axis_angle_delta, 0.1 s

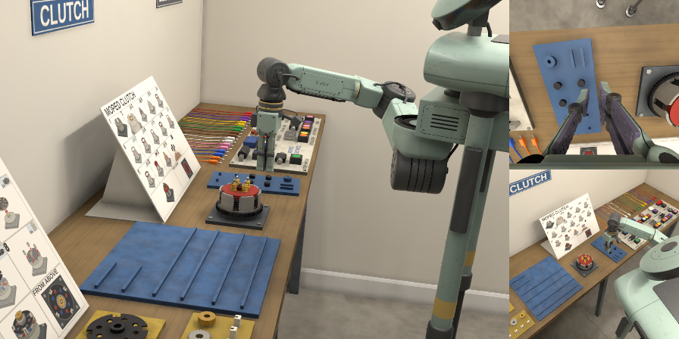R 635 -84 903, 0 1 -100, -24 97 0, 17. Base. Camera -13 1371 1426, 40 -86 -32, -89 -44 6

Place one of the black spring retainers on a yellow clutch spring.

position: 0.4 -2.4 -1.1; rotation: 0.00 0.00 -1.00 5.5
base: 0.0 0.0 0.0
